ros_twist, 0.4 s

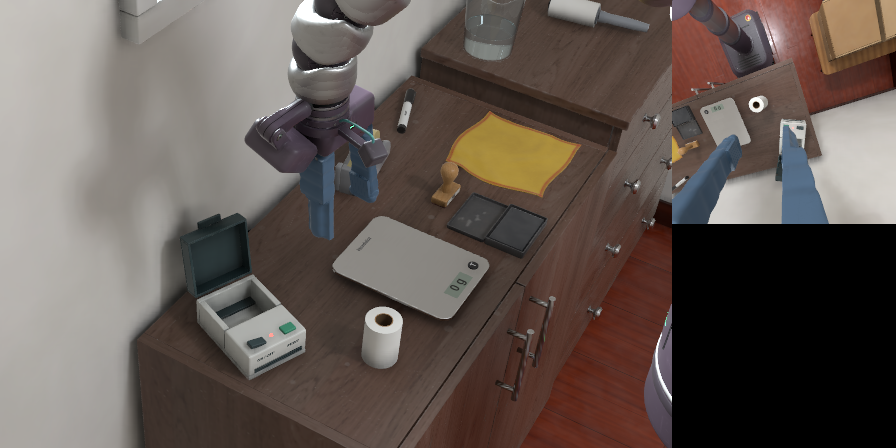R 567 257 312, -3 -6 -100, 16 98 -7, 72. Camera 39 1226 1257, 35 -67 -65, -86 -51 6

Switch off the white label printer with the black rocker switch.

twist: {linear: {x: 0.112, y: 0.038, z: -0.216}, angular: {x: -0.11, y: 0.00, z: -0.29}}
gripper: {position: 0.072}
